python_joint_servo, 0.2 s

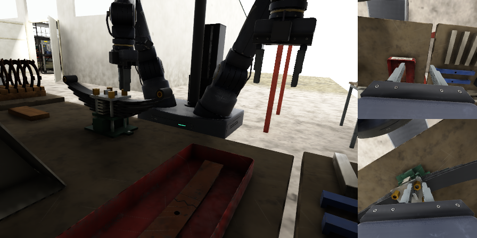R joints -32 24 0 103 -19 65 63, 390 -49 152, 0 0 -100, 36 93 0, 25. L joints 31 7 13 88 -21 79 -14, 393 415 222, 0 0 -100, -1 100 0, 66. Torso joints 443. Base. Camera 914 484 258, -82 -49 -28, -53 85 5
right.servo_j([-0.556, 0.426, 0.001, 1.797, -0.328, 1.133, 1.097])
right.gripper.move(0.025)
left.servo_j([0.534, 0.118, 0.229, 1.541, -0.365, 1.387, -0.250])
left.gripper.move(0.066)
torso.move(0.443)
base.move(0.000, 0.000, 0.000)

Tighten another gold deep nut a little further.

right.servo_j([-0.548, 0.426, 0.002, 1.800, -0.322, 1.127, 1.090])
right.gripper.move(0.009)
